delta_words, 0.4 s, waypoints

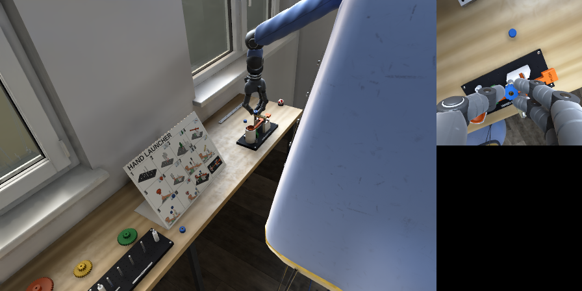R 125 805 1293, 0 100 0, 90 0 43, 12, tips 0 -18 176, 15 16 177, -15 17 178. Base. Camera 1701, -5 62 78, 100 8 0

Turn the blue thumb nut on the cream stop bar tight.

R up 1 away 2 cw 45 close 12t500510496i500494498m500493497 B500500500
